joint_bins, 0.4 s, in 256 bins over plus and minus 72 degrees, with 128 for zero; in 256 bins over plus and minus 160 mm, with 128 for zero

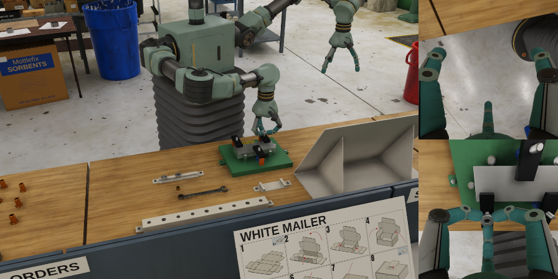R joints 89 8 -95 103 -124 102 23, 416 41 73, 0 0 -100, -76 -65 0, 17, tips 0 -19 132, 14 8 132, -14 8 132. L joints -10 121 5 106 -89 91 -100, 375 477 234, 0 0 -100, 0 -100 0, 142, tips 0 82 147, 71 -41 147, -71 -41 147. Torso joints 370. Base. Camera 1321 -791 788, -72 46 -52, 56 83 -3

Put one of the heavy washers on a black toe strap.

127 128 128 128 128 128 128 4 128 128 128 128 128 128 128 128 128 128 128 128 128 128 128 128 255 128 128 128 128 128 128 128 128 128 128 128 128 128
